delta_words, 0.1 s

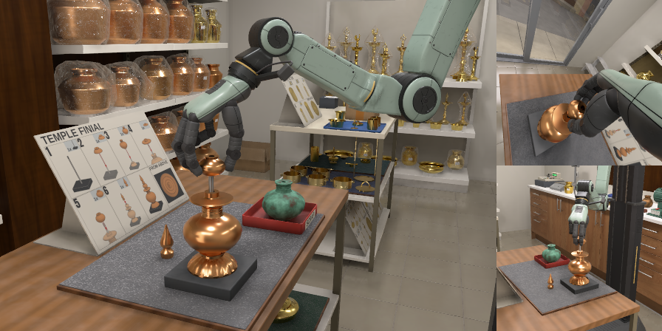R -67 228 853, 0 100 0, -94 0 -34, 44, tips 20 24 148, 31 87 150, 8 88 149, -14 52 68. Camera 476, 0 26 97, 100 -1 0

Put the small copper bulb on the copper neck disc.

R down 20 tipaway 0 close 15t501510498i499495499m500495499r500500500
